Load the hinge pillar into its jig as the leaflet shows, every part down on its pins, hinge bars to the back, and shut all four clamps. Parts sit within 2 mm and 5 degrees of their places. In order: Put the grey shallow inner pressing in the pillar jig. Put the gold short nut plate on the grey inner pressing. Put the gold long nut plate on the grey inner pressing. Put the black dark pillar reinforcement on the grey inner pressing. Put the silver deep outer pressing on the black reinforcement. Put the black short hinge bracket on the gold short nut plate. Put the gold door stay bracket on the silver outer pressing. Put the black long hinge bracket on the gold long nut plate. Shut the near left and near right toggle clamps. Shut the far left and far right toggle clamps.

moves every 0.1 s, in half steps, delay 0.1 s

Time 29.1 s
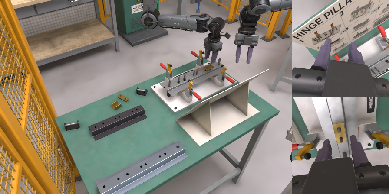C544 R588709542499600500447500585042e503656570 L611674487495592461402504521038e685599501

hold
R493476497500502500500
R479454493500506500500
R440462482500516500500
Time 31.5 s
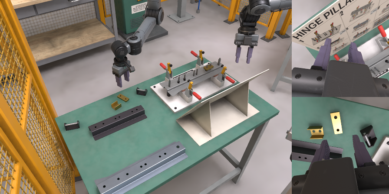C544 R462722505501600500561499580051e508656578 L610674487495592461402504521038e685600501

R497570496
R502538500
R502514500
R502502500
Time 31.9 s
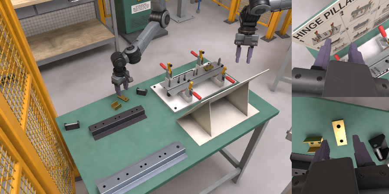C544 R461734504500600500562500579051e515656568 L611674487495592461402504521038e685600501

hold
hold
hold
R500514498
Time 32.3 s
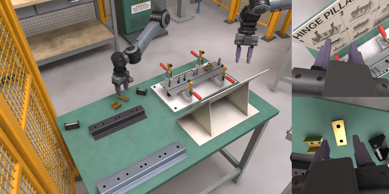C544 R461734504500600500562500579051e516656568 L611674487495592461402504521038e685600501

R500528500500502500500
R502542500
R500550500
R500542500
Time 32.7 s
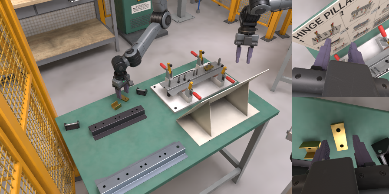C544 R461740504500600500562500578051e517655565 L611674487495592461402504521038e685600501

R500526500498500500463
R500512500
R500506500
hold
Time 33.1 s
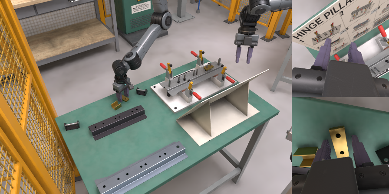C544 R461747504500600500562500578040e518655561 L611674487495592461402504521038e685600501

hold
hold
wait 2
R504476501500498500500
R515450504500494500500
